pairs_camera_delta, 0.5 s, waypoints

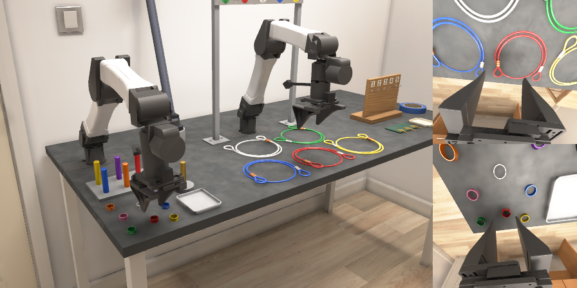R -154 144 947, 6 95 30, 79 -22 57, 42. L 292 -67 1267, 2 95 32, 87 -18 46, 75. Camera 514, 0 -94 -35

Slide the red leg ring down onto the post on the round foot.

R: position x=+3 y=+9 z=+2 rotation rx=-0.1 ry=-0.2 rz=+0.0
